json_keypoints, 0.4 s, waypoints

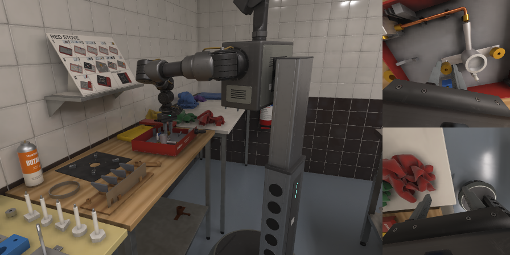R 403 -382 133, 16 -7 -98, -93 -34 -13, 76. L 535 119 65, 0 0 -100, 12 99 0, 25. Camera -444 1059 513, 62 -73 -30, -77 -64 -2
{"right": {"points": [383.8, -373.7, 250.8, 447.8, -365.3, 138.9, 358.4, -397.7, 126.4]}, "left": {"points": [535.6, 119.0, 185.3, 537.7, 140.9, 65.2, 532.4, 96.3, 65.4]}}

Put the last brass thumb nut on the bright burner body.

{"right": {"points": [383.7, -373.7, 250.9, 447.7, -365.3, 138.9, 358.3, -397.7, 126.4]}, "left": {"points": [535.6, 118.7, 175.5, 536.2, 128.1, 55.5, 533.8, 108.2, 55.6]}}
